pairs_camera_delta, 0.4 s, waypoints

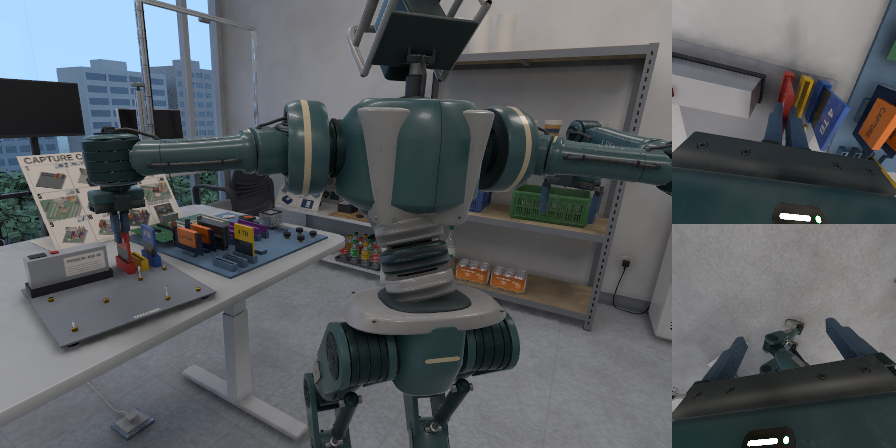R 611 -28 1027, -4 96 29, 59 26 -77, 110. L -528 33 955, -4 96 28, 67 -19 72, 6. Base. Camera 413, 3 -96 -28

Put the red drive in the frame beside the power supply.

R: position x=+0 y=+0 z=+0 | L: position x=+0 y=+9 z=+3 rotation rx=+0.0 ry=+0.0 rz=+0.0 grip=-6
